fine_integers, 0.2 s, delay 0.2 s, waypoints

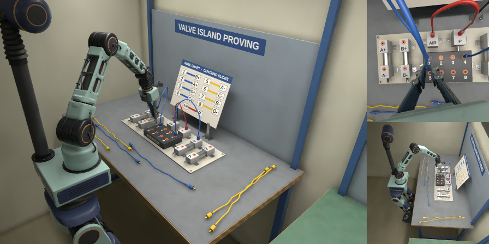R 559 260 136, 26 6 -96, 22 -98 0, 15. Base. Camera -257 -981 899, 56 67 -48, 77 -63 2
55898,25964,13595,-30661,-3431,-4229,1538,0,0,0

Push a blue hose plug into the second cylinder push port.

61443,34345,13595,-30278,-1383,-7623,0,47,6,6
